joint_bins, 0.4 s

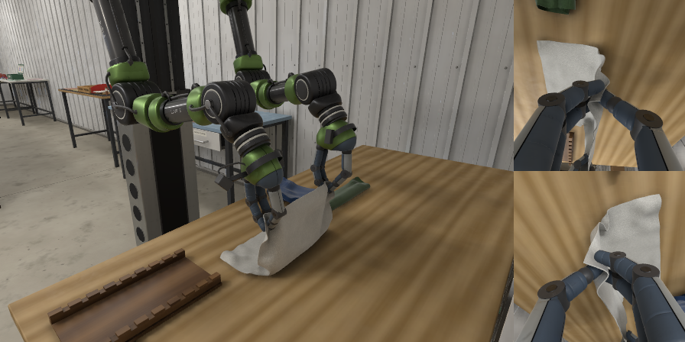R joints 0 12 90 0 -61 -164, 617 -200 982, 4 16 -99, -98 21 0, 0, tips 0 -2 145, 12 3 147, -12 4 147. L joints -21 17 83 -10 -61 -150, 617 11 989, 2 -17 -98, 100 7 0, 0, tips 0 4 145, 12 -3 146, -12 -6 148. Torso joints 788. Base. Camera 974 -609 1279, -65 68 -34, 73 69 -1

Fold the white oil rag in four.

121 117 140 111 134 131 0 128 128 128 128 128 128 128 128 128 121 119 138 111 132 136 1 128 128 128 128 128 128 128 128 128 128 128 128 128
